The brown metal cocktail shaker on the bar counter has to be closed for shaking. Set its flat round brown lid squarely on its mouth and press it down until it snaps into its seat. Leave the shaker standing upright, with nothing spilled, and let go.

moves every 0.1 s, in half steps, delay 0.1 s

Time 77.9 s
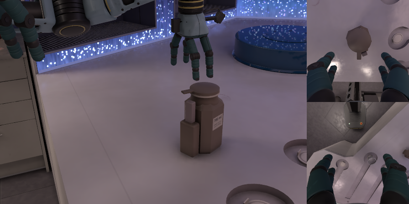C525 R449530343500600500539500592112t519434631i519566631m481566631r481434631e396489288 L518568449502600501538500407106t518561631i519439631m481439631r481561631e445536455

L444478485
L470490491
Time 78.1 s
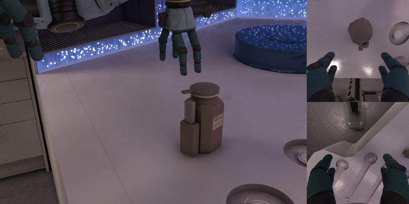C525 R448530343500600500539500592112t519434631i519566631m481566631r481434631e396489288 L513565448502600501538500407105t518561631i519439631m481439631r481561631e441535462

hold
hold
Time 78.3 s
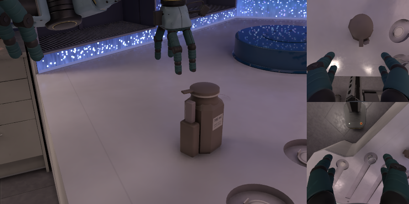C525 R448530343500600500540500592112t519434631i519566631m481566631r481434631e396489288 L510564447501600501538500407105t518561631i519439631m481439631r481561631e439534464

hold
hold
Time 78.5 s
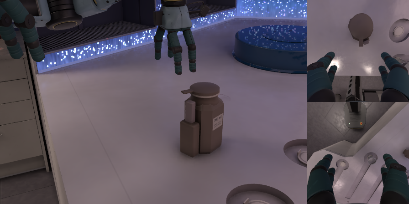C525 R449530343500600500540500592112t519434631i519566631m481566631r481434631e396489288 L510564447500600501538500407105t518561631i519439631m481439631r481561631e439534465

hold
hold
